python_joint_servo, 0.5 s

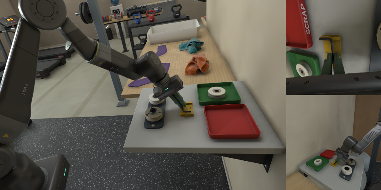R joints -25 50 82 -41 34 -13, 690 145 27, 45 -20 -87, -81 31 -49, 5. Torso joints 431. Camera 495 -420 467, 7 85 -52, 96 -19 -19
arm.servo_j([-0.431, 0.867, 1.435, -0.713, 0.599, -0.222])
arm.gripper.move(0.005)
torso.move(0.431)

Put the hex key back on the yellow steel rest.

arm.servo_j([-0.435, 0.886, 1.424, -0.717, 0.615, -0.207])
arm.gripper.move(0.000)
